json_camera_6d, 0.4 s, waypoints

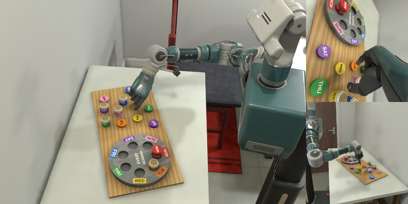R -60 3 1457, -32 60 73, -28 68 -68, 34, tips 15 13 124, 15 80 126, 6 44 74, -10 41 66, -21 39 59. Base. Camera 1110, 1 -72 -69
{"arm": {"position": [-0.060, 0.003, 1.457], "rotation": [0.905, 0.422, 0.052, -0.278, 0.679, -0.680], "gripper": 0.034, "thumb": [0.015, 0.013, 0.124], "index": [0.015, 0.080, 0.126], "middle": [0.006, 0.044, 0.074], "ring": [-0.010, 0.041, 0.066], "little": [-0.021, 0.039, 0.059]}, "base": [0.000, 0.000, 0.000]}

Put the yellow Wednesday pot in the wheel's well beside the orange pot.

{"arm": {"position": [-0.077, -0.031, 1.510], "rotation": [0.778, 0.622, -0.092, -0.533, 0.575, -0.621], "gripper": 0.034, "thumb": [0.015, 0.013, 0.124], "index": [0.015, 0.081, 0.126], "middle": [0.007, 0.043, 0.074], "ring": [-0.010, 0.040, 0.065], "little": [-0.022, 0.039, 0.059]}, "base": [0.000, 0.000, 0.000]}
